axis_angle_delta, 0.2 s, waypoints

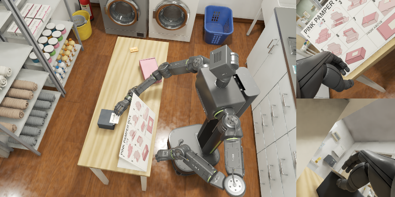R 636 -134 81, 64 62 -45, 30 34 89, 25, tips 13 21 104, 18 58 105, 4 58 106, -10 58 102, -24 60 92. L 421 230 133, 1 0 -100, -94 35 -1, 20, tips 12 -23 105, 17 -55 106, 3 -55 105, -11 -56 103, -23 -58 92. Base. Camera 599 585 1448, -12 -50 -86, -98 22 1

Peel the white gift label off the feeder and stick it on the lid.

right position: 0.0 0.0 0.0; gripper: 2.3; thumb: 0.0 0.2 0.0; index: 0.0 -0.2 0.0; middle: 0.0 -0.3 0.0; ring: 0.0 -0.3 0.0; little: 0.0 -0.3 -0.1
left position: 0.0 0.0 0.0; gripper: 2.0; thumb: 0.0 0.0 0.0; index: 0.0 0.0 0.0; middle: 0.0 -0.1 0.1; ring: 0.0 0.0 0.0; little: 0.0 0.0 0.0
base: 0.0 0.0 0.0
